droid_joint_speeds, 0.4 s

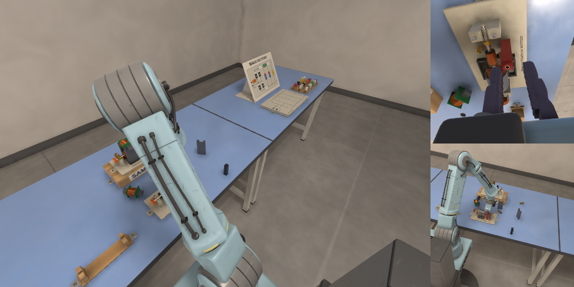R joints -4 29 -33 125 18 39 27, 432 -151 866, 0 0 -100, -100 -6 0, 24. Torso joints 460. Base. Camera -4 122 1457, 50 -57 -65, -75 -66 0

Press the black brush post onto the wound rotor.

[0.68, -0.11, 0.33, -0.01, -0.38, -0.04, -1.29, 0.53, 0.000, 0.000, 0.000, 0.000]
